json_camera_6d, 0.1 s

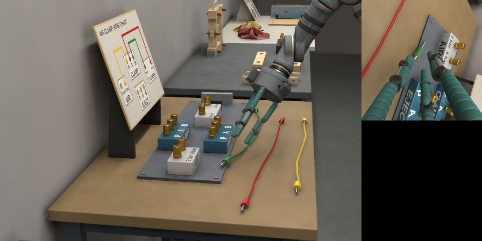R 170 40 1693, -53 84 -14, -31 -34 -89, 36. Base. Camera 620, -2 -96 -29
{"arm": {"position": [0.170, 0.040, 1.693], "rotation": [0.787, 0.429, -0.443, -0.312, -0.342, -0.886], "gripper": 0.036}, "base": [0.000, 0.000, 0.000]}

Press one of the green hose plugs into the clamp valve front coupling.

{"arm": {"position": [0.164, 0.049, 1.697], "rotation": [0.729, 0.292, -0.619, -0.455, -0.469, -0.757], "gripper": 0.036}, "base": [0.000, 0.000, 0.000]}
